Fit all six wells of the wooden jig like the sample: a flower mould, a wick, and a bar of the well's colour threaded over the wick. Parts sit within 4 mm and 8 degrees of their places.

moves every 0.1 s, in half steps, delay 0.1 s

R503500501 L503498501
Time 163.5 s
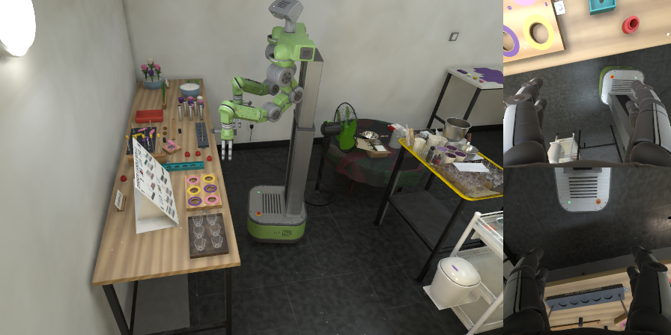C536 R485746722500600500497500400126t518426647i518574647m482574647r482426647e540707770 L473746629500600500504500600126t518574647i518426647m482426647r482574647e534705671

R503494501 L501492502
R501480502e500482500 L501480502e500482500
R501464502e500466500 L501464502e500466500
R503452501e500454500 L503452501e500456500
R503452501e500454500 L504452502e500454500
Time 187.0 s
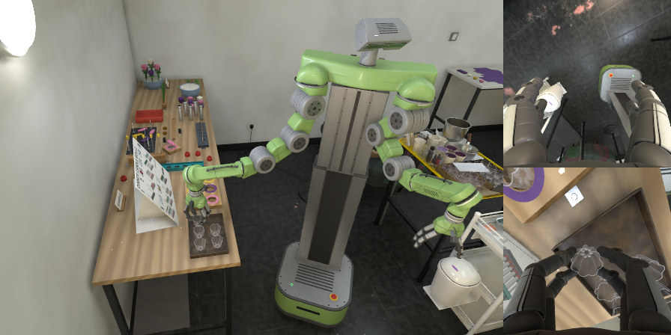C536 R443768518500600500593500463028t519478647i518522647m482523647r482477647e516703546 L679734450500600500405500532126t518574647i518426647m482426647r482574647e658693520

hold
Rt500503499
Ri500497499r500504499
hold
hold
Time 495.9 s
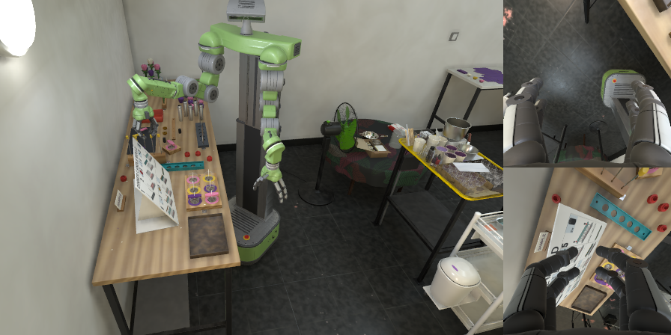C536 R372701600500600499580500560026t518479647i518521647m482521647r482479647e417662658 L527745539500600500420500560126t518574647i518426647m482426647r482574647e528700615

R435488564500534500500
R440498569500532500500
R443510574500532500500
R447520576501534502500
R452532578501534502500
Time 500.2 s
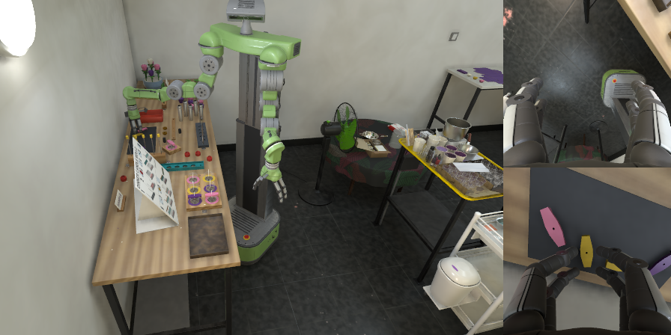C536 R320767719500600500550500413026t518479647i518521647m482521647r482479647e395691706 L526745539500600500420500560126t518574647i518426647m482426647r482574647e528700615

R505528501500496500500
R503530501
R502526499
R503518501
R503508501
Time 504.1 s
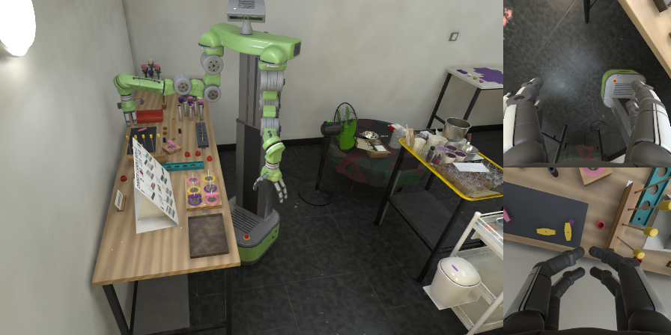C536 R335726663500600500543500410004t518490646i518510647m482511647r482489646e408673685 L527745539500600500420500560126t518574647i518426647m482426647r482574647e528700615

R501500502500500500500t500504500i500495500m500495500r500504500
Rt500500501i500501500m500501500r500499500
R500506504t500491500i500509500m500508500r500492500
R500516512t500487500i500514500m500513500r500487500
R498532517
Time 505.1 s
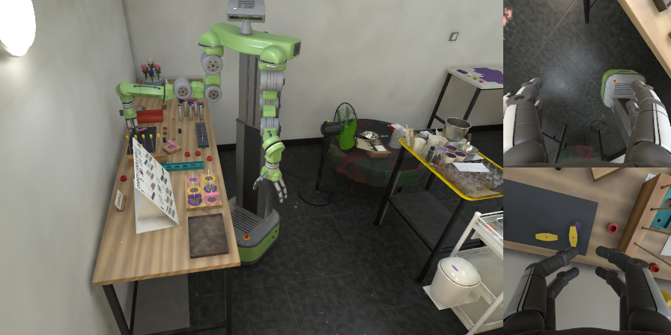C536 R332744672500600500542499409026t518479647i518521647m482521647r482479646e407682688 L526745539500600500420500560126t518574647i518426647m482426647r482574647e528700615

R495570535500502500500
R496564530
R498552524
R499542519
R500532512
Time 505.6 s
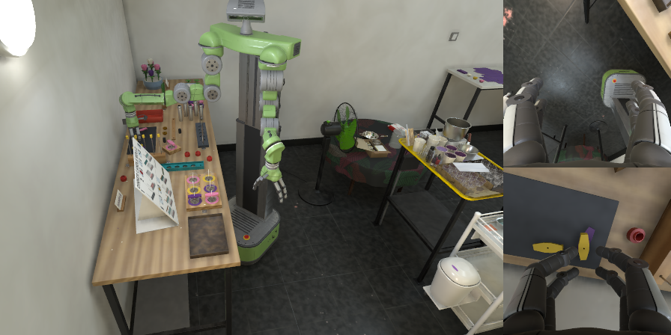C536 R330761680501600499541499409026t518479647i518521647m482521647r482479646e406689691 L526745539500600500420500560126t518574647i518426647m482426647r482574647e528700615

R501522506
R502510503
R504504502501500502500
hold
hold
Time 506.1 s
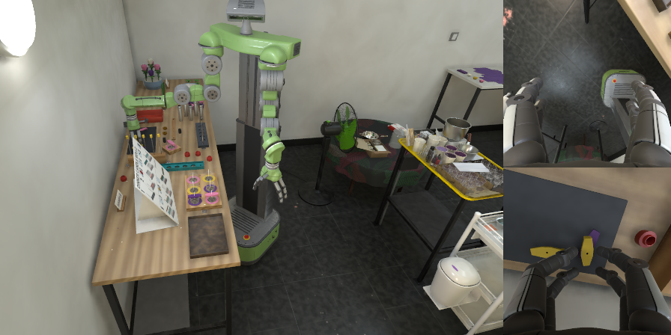C536 R330764681500600500541500409026t518479647i518521647m482521647r482479646e406691691 L526745539500600500420500560126t518574647i518426647m482426647r482574647e528700615

hold
R498502497505502497500
R494508494512504493500
R491510492517506490500
R490514490519506489500
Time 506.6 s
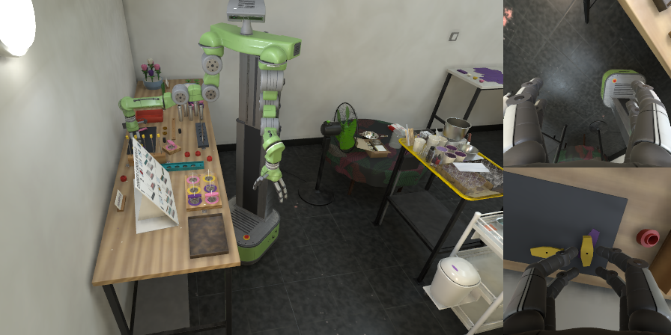C536 R329766680505600508539505408026t518479647i518521647m482521647r482479646e401689688 L526745539500600500420500560126t518574647i518426647m482426647r482574647e528700615

R491516492520504491500
R494518494518504492500
R500520500511504496500
R505520504505502497500
R506516506
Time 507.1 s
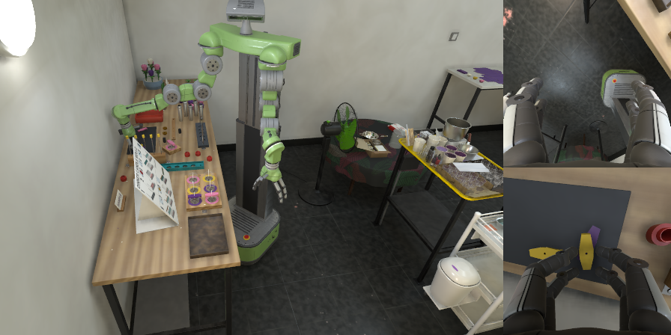C536 R328771679512597521536515408026t518479647i518521647m482521647r482479646e392688683 L526745539500600500420500560126t518574647i518426647m482426647r482574647e528700615

R505512504
R504508502
R501506502
Re513544502
Re514544501
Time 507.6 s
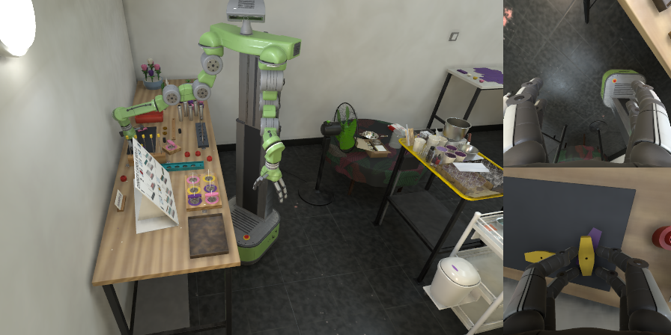C536 R328774679512597521536515408026t518479647i518521647m482521647r482479646e392689683 L526745539500600500420500560126t518574647i518426647m482426647r482574647e528700615

Re515546503
Re515544503
hold
R503498501
Rt500503500i500497500m500497500r500502500
Rt500505500i500495500m500495500r500504500
Rt500505500
Rt500501500i500498500m500495500r500504500
Ri500500499m500495500r500504500
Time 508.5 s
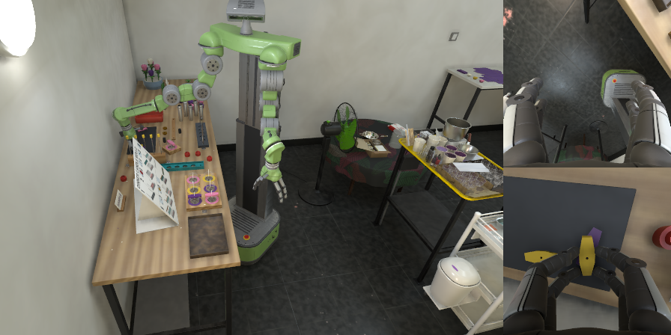C536 R328774679512597521536515408021t518482647i518519647m482517647r482482646e392689683 L526745539500600500420500560126t518574647i518426647m482426647r482574647e528700615

Rt500499499m500495500r500504500
Rm500499500r500501501
Rt500505499i500494499m500495498r500504499
Rr500505498
Rt500505499i500494499
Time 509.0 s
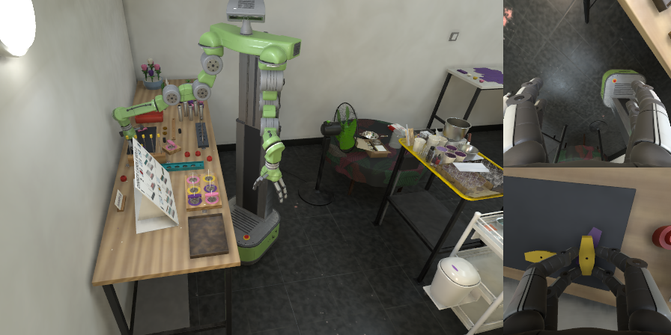C536 R328774679512597520536515408020t518482647i518518646m482514647r482484647e392689683 L526745539500600500420500560126t518574647i518426647m482426647r482574647e528700615

Rm500495498
Ri500494498
hold
hold
R503494501
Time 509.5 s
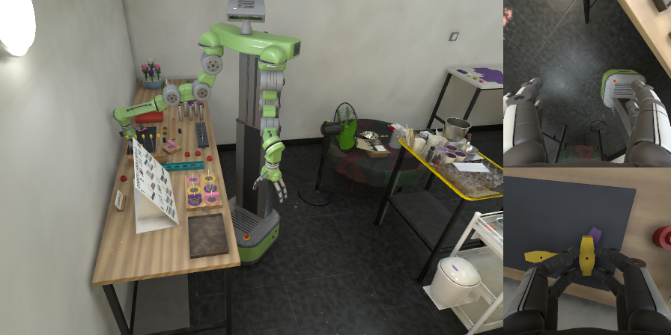C536 R328774679512597520536515408019t518483647i518518647m482514647r482484646e392689683 L526745539500600500420500560126t518574647i518426647m482426647r482574647e528700615

R503490501
R503486501497500502500
R504482502491500505500
R504476502486498508500
R502474503483498510500
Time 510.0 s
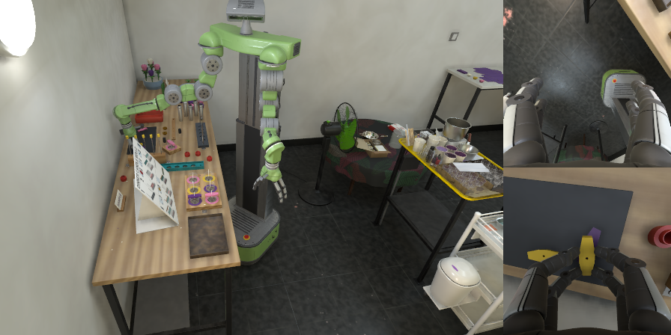C536 R328770679509599515537511408019t518483647i518518647m482514647r482484647e396689686 L526745539500600500420500560126t518574647i518426647m482426647r482574647e528700615

R502474503481500511500
R505476504481500511500
R504482502486498508500
R503488501491498505500
R501494502495500503500
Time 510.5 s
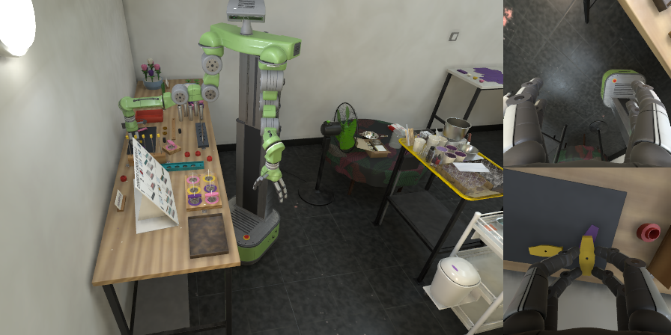C536 R328765679500600501537501407019t518483647i518518647m482514647r482484647e404690690 L527745539500600500420500560126t518574647i518426647m482426647r482574647e528700615

hold
hold
hold
R502484499
R503470498
R505454493
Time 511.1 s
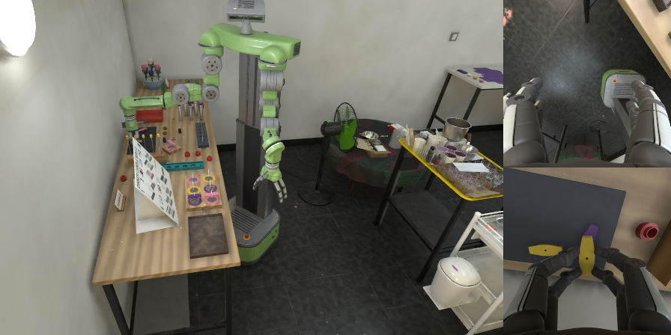C536 R328763679500600500537500407019t518483647i518518647m482514647r482484647e404689690 L526745539500600500420500560126t518574647i518426647m482426647r482574647e528700615

R504440484
R505426469
R509418456499502498500
R515412445
R516408440500502500500
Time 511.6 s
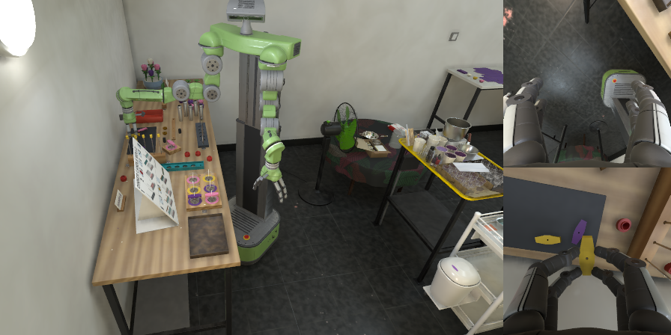C536 R330745671500600500536500407019t518483647i518518647m482514647r482484647e406680687 L526745539500600500420500560126t518574647i518426647m482426647r482574647e528700615

R519410436
R521416433499502498500
R526424425499502498500
R532432419499502498500
R537438416499504498500
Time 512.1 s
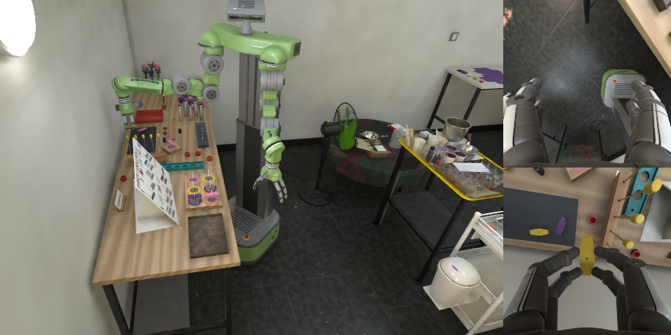C536 R335722652499600500535500406019t518483647i518518646m482514647r482484647e408668679 L526745539500600500420500560126t518574647i518426647m482426647r482574647e528700615

R542440416
R545440417500502500500
R548442419500502500500
R554446421499504498500
R558452421
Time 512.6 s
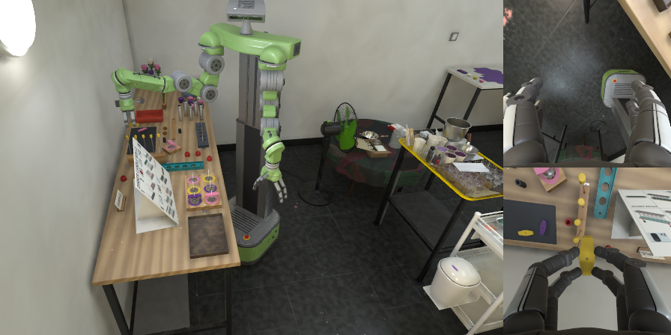C536 R347707629499600500532500405019t518483647i518518646m482514647r482484647e411662670 L526745539500600500420500560126t518574647i518426647m482426647r482574647e528700615

R563460420499502498500
R569470419499504498500
R574488423
R577506426500502500500
R579526432500504500500
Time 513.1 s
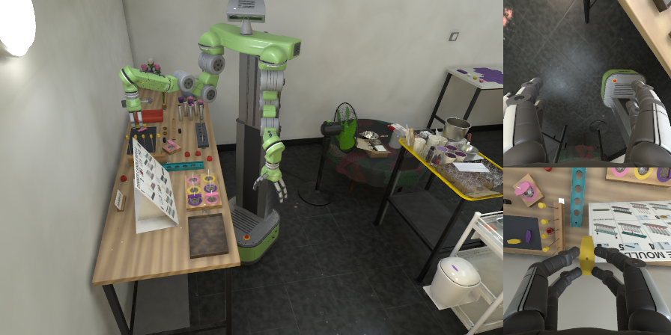C536 R365699608500600500529500404019t518483647i518518646m482514647r482484647e417660661 L526745539500600500420500560126t518574647i518426647m482426647r482574647e528700615

R578544439
R576556447499502498500
R573562451497502499500
R574566456497502499500
R576566459
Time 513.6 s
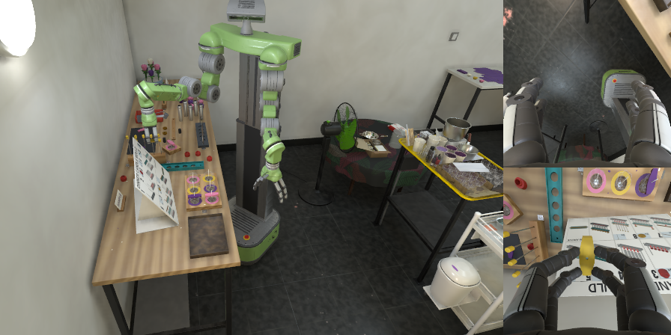C536 R386713592500600500527500404019t518483647i518518646m482514647r482484647e426668656 L527745539500600500420500560126t518574647i518426647m482426647r482574647e528700615

R578566463499502498500
R579566464500504500500
R581566468
R581564472497502499500
R578562476497502499500
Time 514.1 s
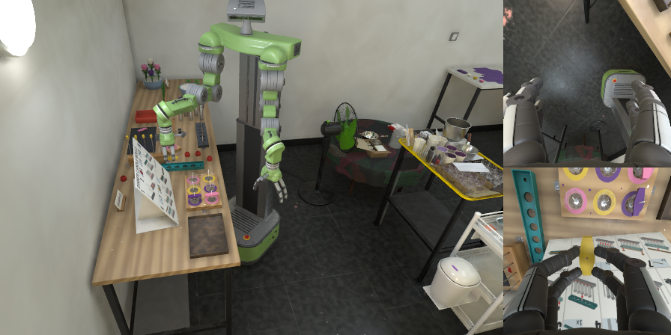C536 R408732582500600501525501403019t518483647i518518646m482514647r482484647e435677654 L527745539500600500420500560126t518574647i518426647m482426647r482574647e528700615

R574560481
R565552486497502499500
R554546490
R543540494499502498500
R532534496
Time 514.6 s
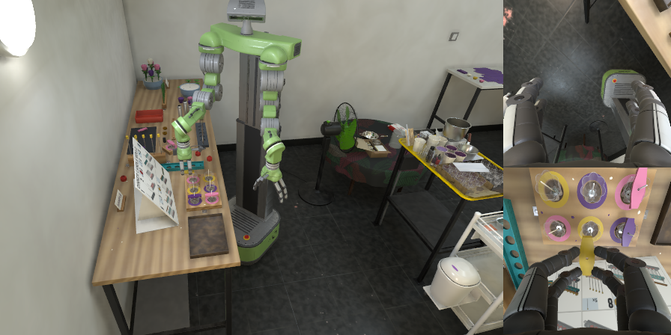C536 R426746577500600500523500403019t518483647i518518646m482514647r482484647e441683653 L527745539500600500420500560126t518574647i518426647m482426647r482574647e528700615

R520528498
R512520500
R505510501
hold
hold
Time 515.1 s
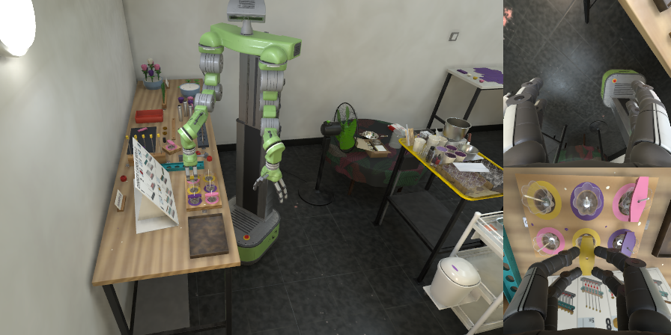C536 R430752576500600500522500403019t518483647i518518646m482514647r482484647e442685652 L527745539500600500420500560126t518574647i518426647m482426647r482574647e528700615

hold
hold
R499498505
R497498506
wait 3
R499508503
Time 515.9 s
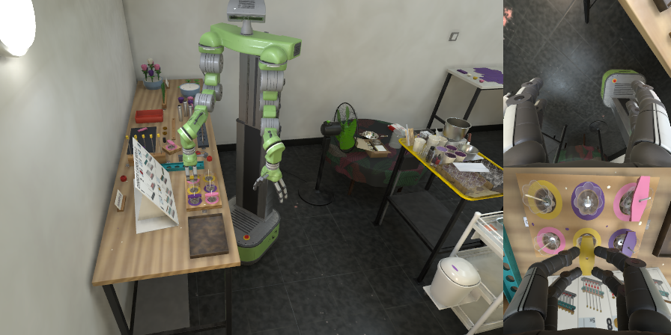C536 R429752576500600500522500403019t518483647i518518646m482514647r482484647e442685653 L527745539500600500420500560126t518574647i518426647m482426647r482574647e528700615

R498516504
R498524504
R499528503
R499530503
R499528503
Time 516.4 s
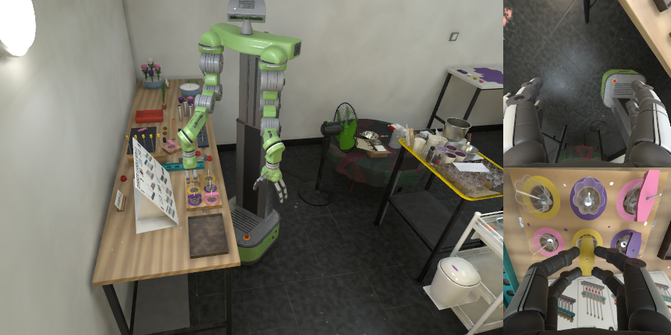C536 R429758576500600500522500403019t518483647i518518646m482514647r482484647e442688652 L527745539500600500420500560126t518574647i518426647m482426647r482574647e528700615

R499522503
R499516503
hold
hold
hold
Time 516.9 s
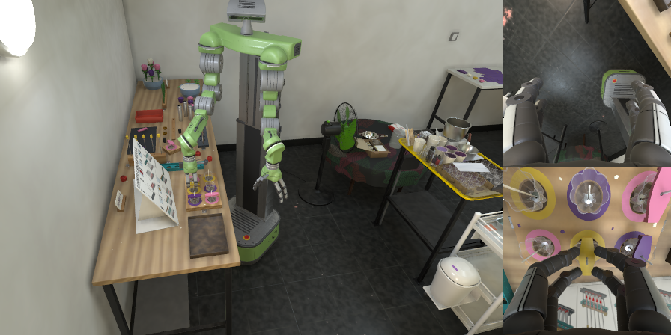C536 R429763576500600500522500403019t518483647i518518646m482514647r482484647e442689652 L527745539500600500420500560126t518574647i518426647m482426647r482574647e528700615

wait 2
Rt500502499i500497499m500498499r500502499
Rt500499500i500499500m500499500r500501500
Ri500501500m500501500r500499500
Rt500499500i500502500m500502500r500498500
Rt500498500i500503500m500503500r500497500
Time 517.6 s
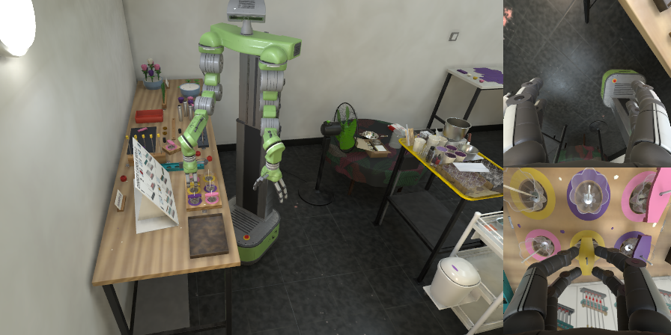C536 R429763576500600500522500403022t518481647i518519647m482515647r482483647e442689652 L527745539500600500420500560126t518574647i518426647m482426647r482574647e528700615

Rt500497500i500503500m500503500r500497500
Rt500498500i500502500m500505500r500497500
Ri500500499
Ri500499500
hold
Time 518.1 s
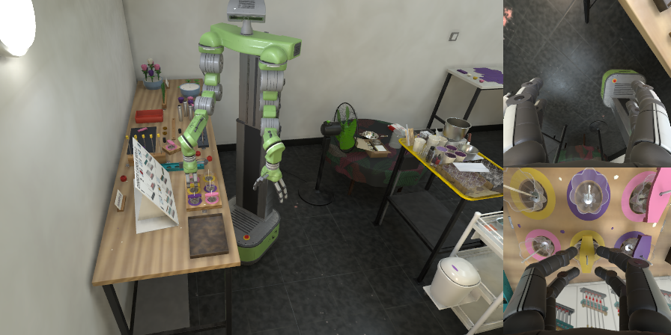C536 R429763576500600500522500403026t518479647i518521646m482521647r482479647e442689652 L527745539500600500420500560126t518574647i518426647m482426647r482574647e528700615

hold
R499484503
R499468503
R498452504
R492438507
R474430510500502500500
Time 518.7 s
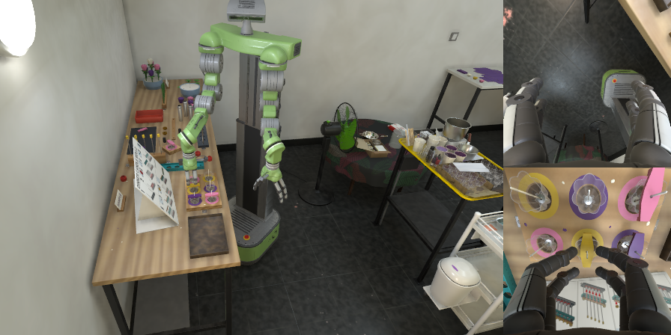C536 R429755576500600499522499403026t518479647i518521647m482521647r482479647e442686653 L527745539500600500420500560126t518574647i518426647m482426647r482574647e528700615

R453428515500504500500
R433428520502506499500
R420430525502506499500
R415432528501504502500
R416430530501504502500
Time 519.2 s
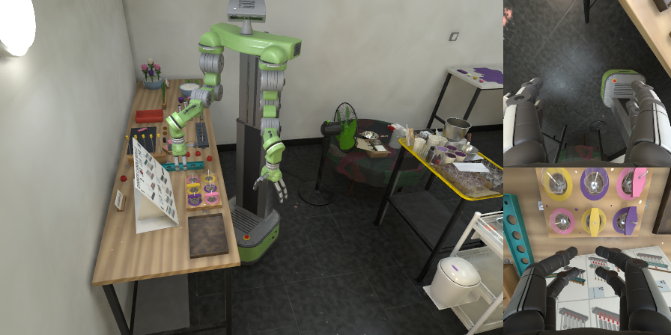C536 R413736581500600500518499402026t518479647i518521647m482521647r482479647e435677655 L527745539500600500420500560126t518574647i518426647m482426647r482574647e528700615

R418430533500506500500
R420432537500506500500
R422434540501506502500
R421430543501506502500
R422432545500506500500
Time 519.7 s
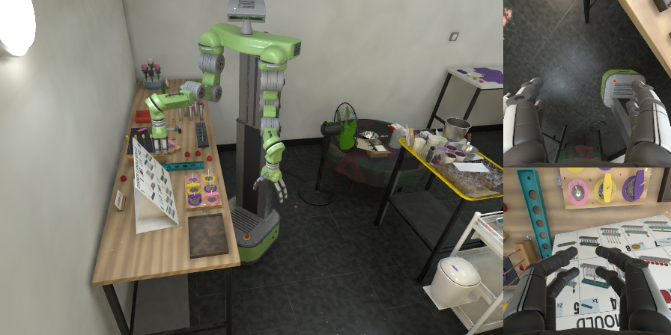C536 R390718589500600499513499401026t518479647i518521647m482521647r482479647e426667657 L527745539500600500420500560126t518574647i518426647m482426647r482574647e528700615

R424434548
R424438553503504501500
R423444558503506501500
R420458566500508500500
R420476573500508500500
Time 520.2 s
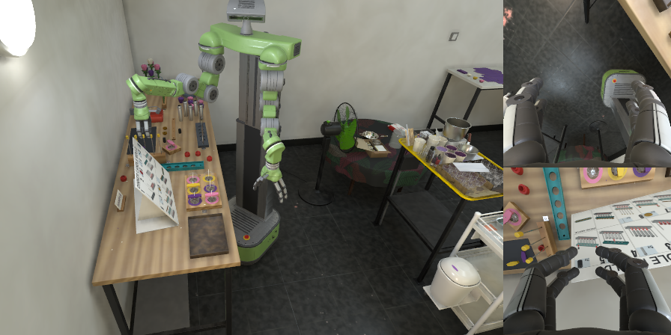C536 R369701603500600500508500400026t518479647i518521647m482521647r482479647e416660660 L527745539500600500420500560126t518574647i518426647m482426647r482574647e528700615

R423494579500506500500
R428508583501506502500
R434524586501506502500
R440538585501506502500
R447548585501506502500
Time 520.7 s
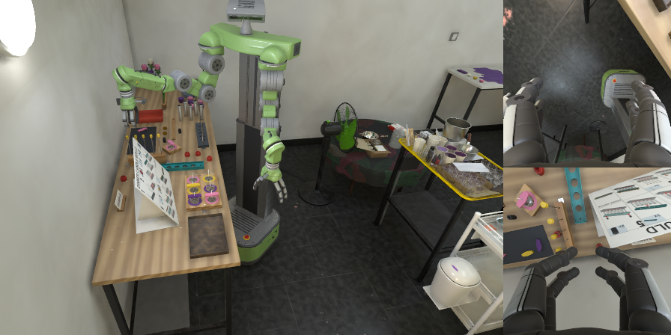C536 R349704624501600500502500400026t518479647i518521647m482521647r482479647e408663669 L526745539500600500420500560126t518574647i518426647m482426647r482574647e528700615

R456554585500506500500
R462558586500506500500
R465556589501506502500
R471558590501506502500
R475560590501506502500
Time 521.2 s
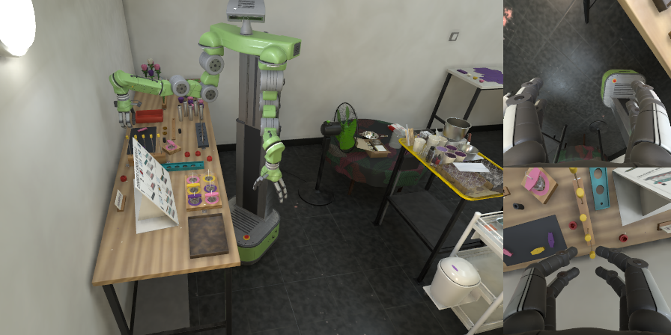C536 R337719647500600500497500400026t518479647i518521647m482521647r482479647e406675679 L526745539500600500420500560126t518574647i518426647m482426647r482574647e528700615

R482566586501506502500
R488572580501506502500
R495582572
R498586565500504500500
R501586559
